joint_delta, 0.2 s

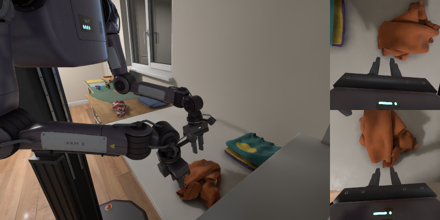R joints -14 3 -13 97 -18 -68 -7, 398 -103 878, 20 16 -97, 61 -79 0, 28. L joints 8 1 -13 76 -34 -69 -6, 490 74 879, 15 -19 -97, -79 -61 0, 28. Torso joints 939. Base. Camera 386 -486 1305, -7 92 -39, 100 7 -1

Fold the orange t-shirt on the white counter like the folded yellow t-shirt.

R511506490467511525499500 L515508477456525537493500 B500500500
